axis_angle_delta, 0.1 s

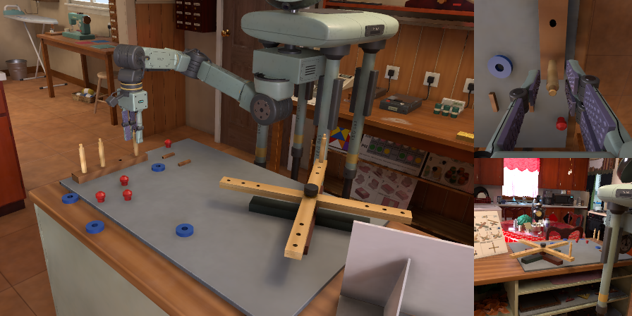R 622 -219 100, 0 0 -100, 9 -100 0, 32. Base. Camera 1207 828 556, -64 -65 -41, -72 69 4

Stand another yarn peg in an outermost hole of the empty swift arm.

position: 0.0 0.0 0.0; rotation: 0.73 0.69 -0.04 0.1; gripper: 0.0
base: 0.0 0.0 0.0
